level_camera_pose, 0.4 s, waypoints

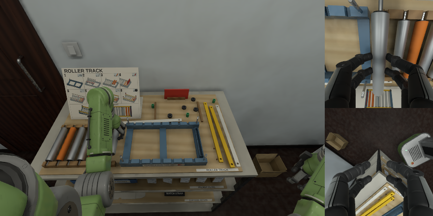R 512 623 216, 0 100 0, -72 0 -70, 34, tips 18 -25 147, 18 24 146, -18 24 146, -18 -24 146. L -230 662 434, 0 100 1, -100 0 -2, 24, tips 18 20 145, 18 -20 146, -18 -20 146, -18 20 145. Base. Head 14 47. Camera 1647, 0 73 68, 100 0 0
R628656304500600500428500430034t500500500i500500500m500500500r500500500 L442666358500600501400500498024t500500500i500500500m500500500r500500500 B500500500 E500500

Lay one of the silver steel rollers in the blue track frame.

L459661359500600500400500497009t500469483i500544473m500544473r500456473
